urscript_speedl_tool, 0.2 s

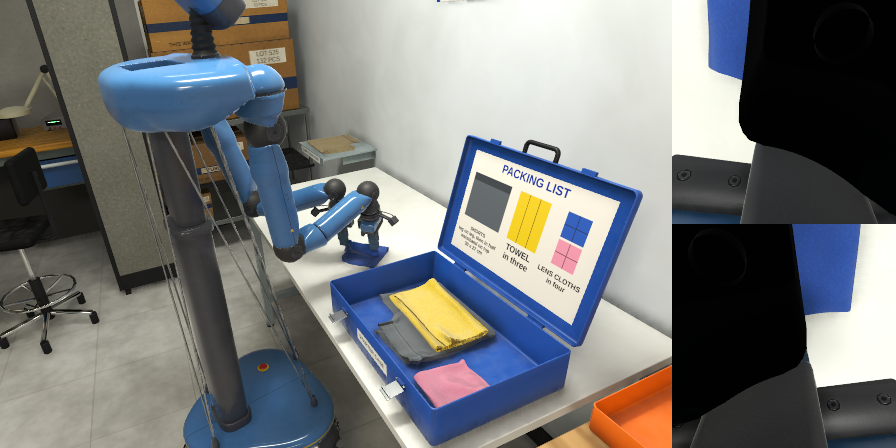R 81 786 1446, 8 98 18, 39 -19 90, 2. L -26 787 1493, 8 98 18, -40 20 -90, 2. Base. Camera 850, -3 43 90, 100 7 0

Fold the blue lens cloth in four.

speedl(in_tool([-0.003, -0.039, 0.027, 0.12, -0.01, -0.01]), a=5) # right
rq_move(240) # right
speedl(in_tool([-0.001, 0.038, 0.029, -0.11, 0.00, 0.00]), a=5) # left
rq_move(246) # left
set_base([0.000, 0.000, 0.00])
